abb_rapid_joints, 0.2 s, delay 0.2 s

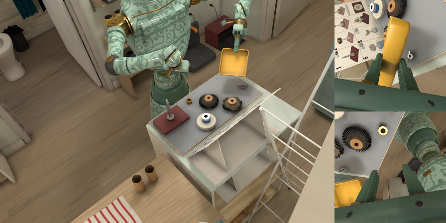R joints 97 33 -75 83 157 -125 -31, 483 -131 1135, -26 31 -91, -76 -65 0, 45. L joints 80 70 -71 123 -110 54 -101, 491 197 1101, 50 -58 -64, -41 49 -77, 29. Torso joints 353. Base. Camera 1421 -610 2113, -61 24 -76, 52 84 -15
T_ROB_R: MoveAbsJ [97.5,33.1,-74.7,82.7,157.3,-125.4,-31.0], vmax, fine, tool0;
T_ROB_R: g_MoveTo 44.9;
T_ROB_L: MoveAbsJ [79.7,70.2,-70.5,123.4,-109.9,54.0,-101.0], vmax, fine, tool0;
T_ROB_L: g_MoveTo 28.9;
Set_torso [353.0];
Set_base [0.0,0.0,0.0];

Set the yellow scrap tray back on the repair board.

T_ROB_R: MoveAbsJ [97.5,33.2,-74.7,82.8,157.3,-125.3,-31.0], vmax, fine, tool0;
T_ROB_L: MoveAbsJ [80.3,65.4,-71.0,125.1,-117.2,55.9,-93.3], vmax, fine, tool0;
T_ROB_L: g_MoveTo 19.3;
Set_base [1.7,29.2,0.0];
